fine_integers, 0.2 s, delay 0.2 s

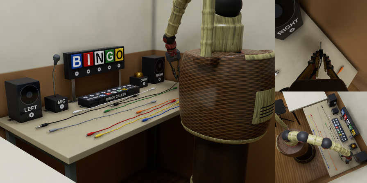R 672 -433 862, 1 -33 -94, -54 -79 28, 12. Base. Camera -696 1089 1308, 73 -62 -27, -65 -76 0
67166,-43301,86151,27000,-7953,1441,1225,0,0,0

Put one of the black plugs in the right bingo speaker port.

72790,-41971,83020,26487,1052,1503,0,10,-10,-1
